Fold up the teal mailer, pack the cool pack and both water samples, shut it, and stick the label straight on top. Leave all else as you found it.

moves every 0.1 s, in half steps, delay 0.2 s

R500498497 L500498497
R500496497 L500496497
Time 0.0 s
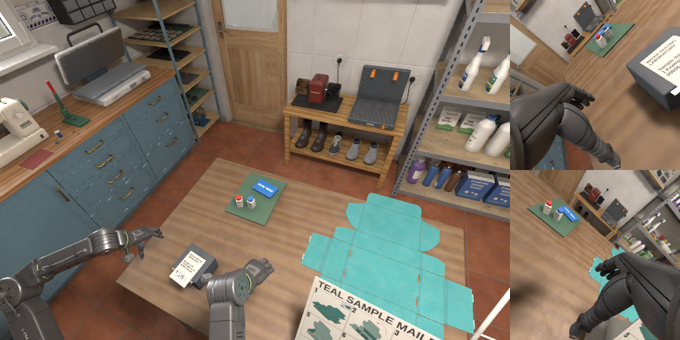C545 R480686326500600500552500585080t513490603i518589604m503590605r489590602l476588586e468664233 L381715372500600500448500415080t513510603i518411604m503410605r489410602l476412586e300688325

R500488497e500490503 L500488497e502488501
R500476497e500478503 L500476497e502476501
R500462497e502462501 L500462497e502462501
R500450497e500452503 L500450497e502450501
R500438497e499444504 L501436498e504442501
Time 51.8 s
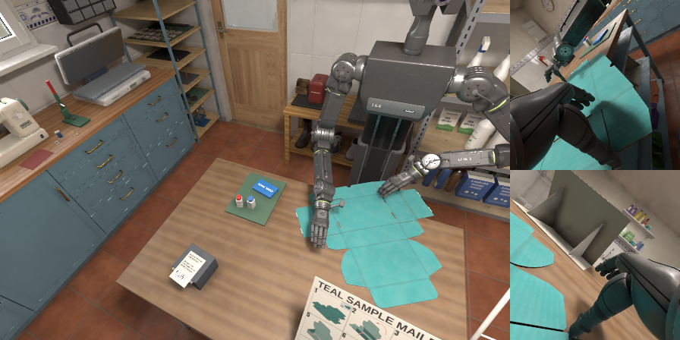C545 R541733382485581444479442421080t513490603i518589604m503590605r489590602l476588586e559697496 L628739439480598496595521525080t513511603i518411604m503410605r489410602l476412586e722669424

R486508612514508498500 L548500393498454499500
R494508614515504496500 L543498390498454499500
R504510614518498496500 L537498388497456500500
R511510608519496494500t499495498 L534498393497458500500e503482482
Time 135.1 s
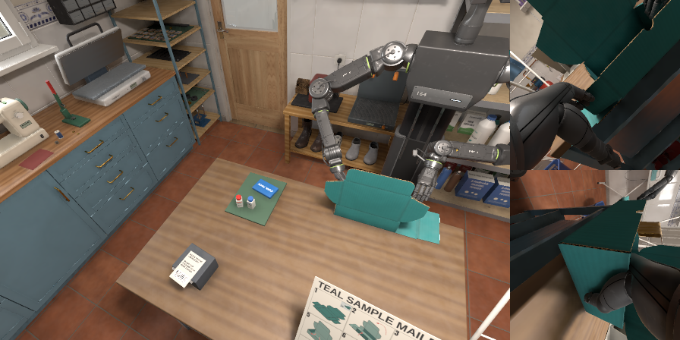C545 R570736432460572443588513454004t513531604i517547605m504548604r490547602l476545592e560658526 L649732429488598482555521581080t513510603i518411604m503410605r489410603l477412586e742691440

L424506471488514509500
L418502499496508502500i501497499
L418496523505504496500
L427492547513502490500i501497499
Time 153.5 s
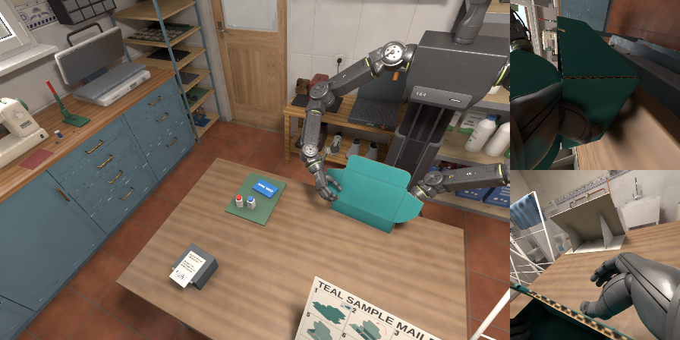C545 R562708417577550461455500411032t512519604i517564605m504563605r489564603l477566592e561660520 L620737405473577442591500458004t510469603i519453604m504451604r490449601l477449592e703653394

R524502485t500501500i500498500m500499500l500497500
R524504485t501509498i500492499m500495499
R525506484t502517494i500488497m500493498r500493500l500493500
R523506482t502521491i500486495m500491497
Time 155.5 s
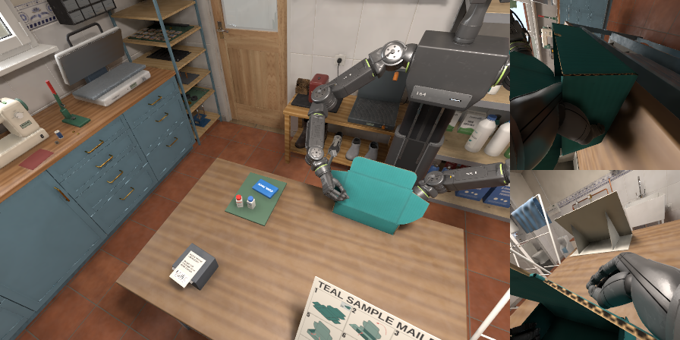C545 R568707412580546461456500410000t513542600i518548606m503544604r489542602l477544592e562662517 L621737404474577442591500459004t511470604i518454604m504453603r490451601l477453591e704653394

hold
Rt499496501m500499500
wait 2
R502510491502502504500t499495501i500500499m500502500r500502500l500502500
R486508489502498507500t499490502i500504500m500506501r500507500l500504500
R468506489503496510500t499486502i499507500m500509500r500511500l499510500
R457504490503494510500t500492502i499502500m500503500r500506500l500504499
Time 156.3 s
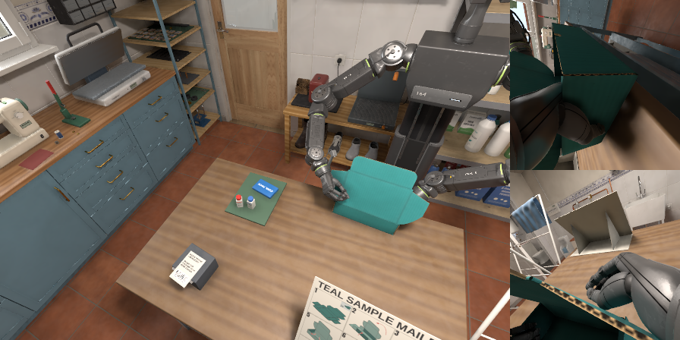C545 R568707412580546461456500410000t513539602i518547605m503545605r489543602l477545592e562662516 L621737404474577442591500459004t511470604i518454604m504453603r490451601l477453591e704653394

R450504493504496511500t500490502i499505500m500506500r500508500l500508500
R448504496504496511500t500487501i500509500m500510501r500510500l501509500
R454508495504496511500t500483500i500515500m500513500r500511500l500513501
R458512493503498510500t500486500i500515500m500514500r500513500l500512500
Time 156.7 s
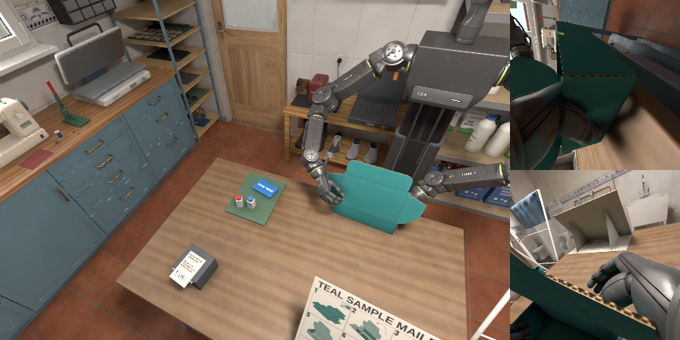C545 R563708411579550465459500409012t513527604i518552605m503552605r489552602l477552592e562662512 L621737404474577442591499459004t510470604i518454604m504452603r490451601l477452592e703653394

R460516493503498510500m500510500r500510500l500509499
R466518492504500508500r500507500l500508499
R468520493504500508500
R469520492504500508500
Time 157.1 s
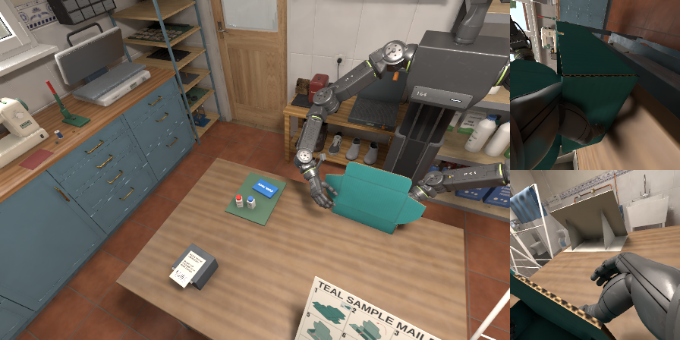C545 R555709410577555467461500408045t513510605i518568605m503568605r489567602l477567592e563661507 L621737404475577442591499459004t510470604i518454604m504452603r490451601l477452592e703653394

R468522493503500510500
R470522493503500510500
R476516495504500508500
hold
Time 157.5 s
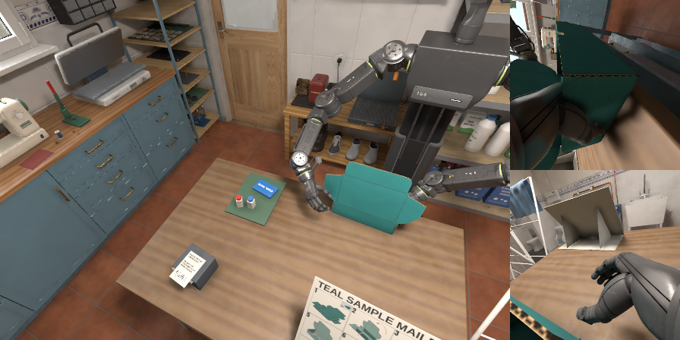C545 R550713409575558468461500408048t513508605i517570605m503570605r489570602l477572592e564661502 L621737404475577442591499459004t510470604i518454604m504452603r490451601l477452592e703653394

R494504498
hold
hold
hold
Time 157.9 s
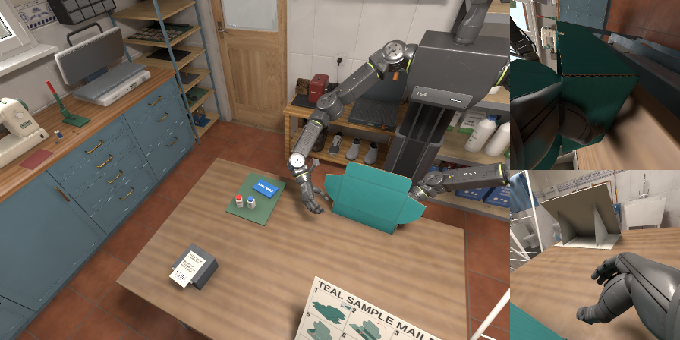C545 R547715409573561469461500408049t513508605i517570605m503570605r489570602l477572592e565661498 L621737404475577442591499459004t510470604i518454604m504452603r490451601l477452592e703653394

R505504516
R510506533498498499500
R517506548498500496500
R521504551496502495500
R529502552496506492500
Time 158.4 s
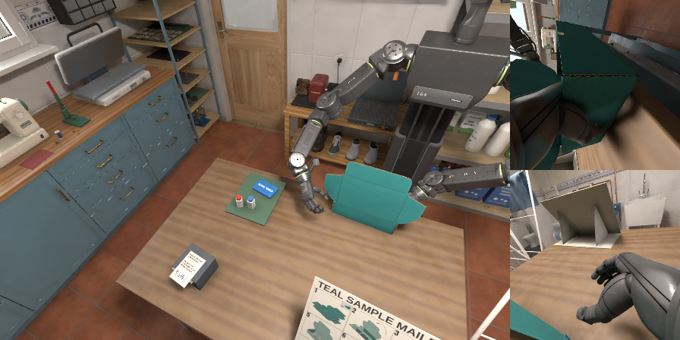C545 R547715411573561469461500408049t513508605i517570605m503570605r489570602l477572592e564661500 L621737404475577442591499459004t510470603i518454604m504452603r490451601l477452592e703653394

R534500548497510490500
R543500543496512489500
R546500535496512489500
R539500525
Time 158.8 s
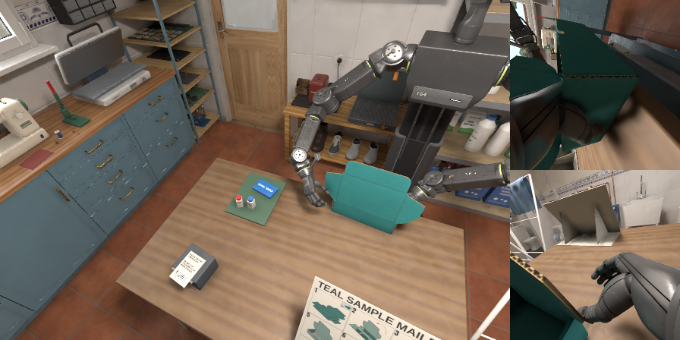C545 R551716418574559466459500409047t512510605i517570605m503570605r489570602l477572592e563663513 L621737404474577442591499459004t510470603i518454604m504452604r490450601l477451592e703653394

Rt502494500
R516502505500502497500t503492500 Ll500504499
Rt503490500
Rt504489500
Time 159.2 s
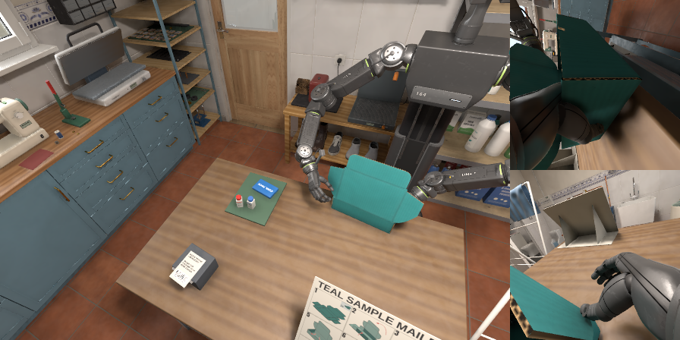C545 R556715423574555461454500411042t510515604i517570605m503570605r489570602l477572592e563663522 L620737404473577443590500457004t510469603i518454604m504451604r490449602l477449592e704653394

Rt504488500
R507502498t505487500
R498500506500504503500
R492498514502506504500t506487500
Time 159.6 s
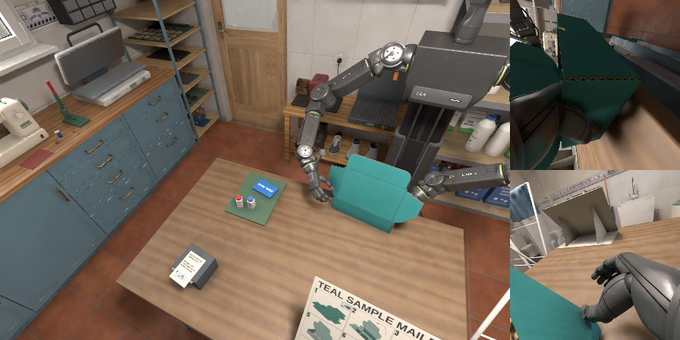C545 R556715423574554461454500411044t510513604i517570605m503570605r489570602l477572592e563663522 L620737404472577443590501457004t510469603i518453604m504451604r490449602l477449592e704653394

R494494521502510504500
R502490524502510501500t504488500
R514484521500510500500
R526480515498508496500t500495500i500499500m500499500r500499500l500499500
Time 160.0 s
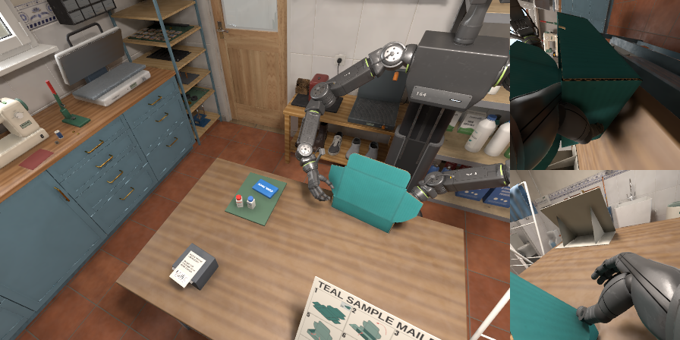C545 R555715425573556460451500413048t514509604i517570605m503570605r489570602l477572592e562662525 L620737405472577443590501456004t510468603i519453604m504450604r490448602l477448592e704653394

R532474507496508495500t499501500i500498500
R536474499496508492500t500508500i500494500m500496500l500499500
R537472491496508492500t501496501i500499500m500499500
R537476488496508492500t503491501i500501500
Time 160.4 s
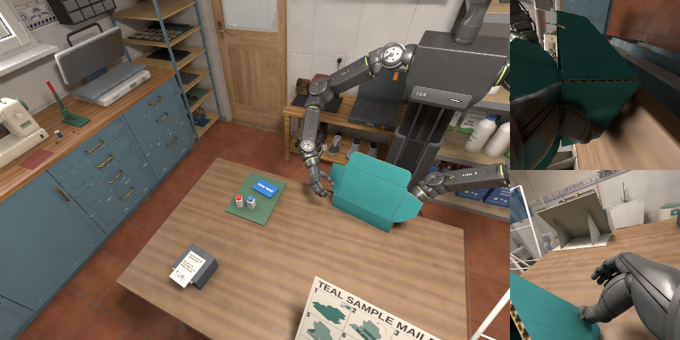C545 R557712427571555455447500415043t511513604i517569605m503569605r489570602l477571592e562660530 L620737405471577443590501456004t510468603i519453604m504450604r490447602l477447592e705653394

R528484489t503486501i500503500
Rt503485501m500501500
Rt503486500
Rt503486500
